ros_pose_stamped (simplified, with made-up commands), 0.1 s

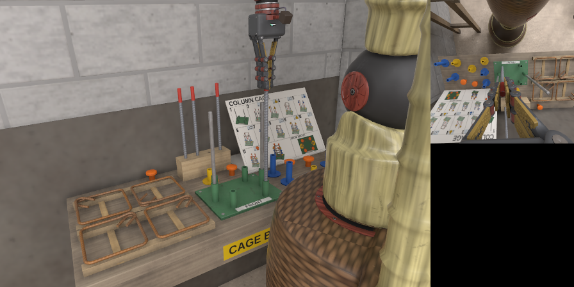R 379 -285 381, 0 0 -100, 42 91 0, 10. Base. Camera -25 481 518, 58 -74 -35, -80 -60 -5
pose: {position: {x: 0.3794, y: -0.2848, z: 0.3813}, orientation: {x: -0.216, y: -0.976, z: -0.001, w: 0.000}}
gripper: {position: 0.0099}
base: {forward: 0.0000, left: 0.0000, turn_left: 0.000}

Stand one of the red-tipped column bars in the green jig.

pose: {position: {x: 0.3793, y: -0.2841, z: 0.3771}, orientation: {x: -0.216, y: -0.976, z: -0.002, w: 0.001}}
gripper: {position: 0.0000}
base: {forward: 0.0000, left: -0.0002, turn_left: 0.000}
